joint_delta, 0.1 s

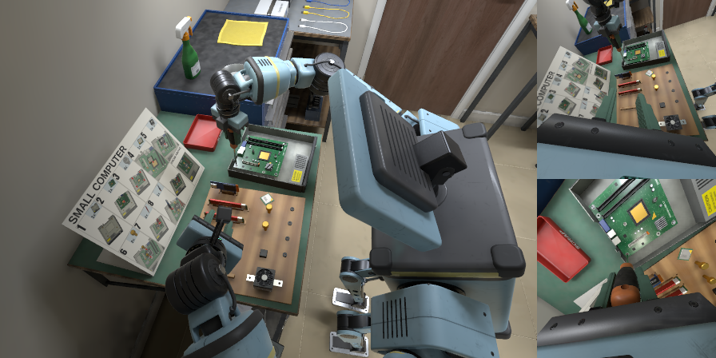R joints 138 31 -103 68 -75 95 152, 619 -251 167, 0 -4 -100, -90 44 -2, 33. L joints -39 128 92 97 -45 61 -69, 528 133 325, 16 -79 -59, -87 17 -47, 35. Torso joints 384. Base. Camera 365 417 911, 11 -57 -81, -98 -20 0

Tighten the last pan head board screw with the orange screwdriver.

R501505507506494499438467 B500500500
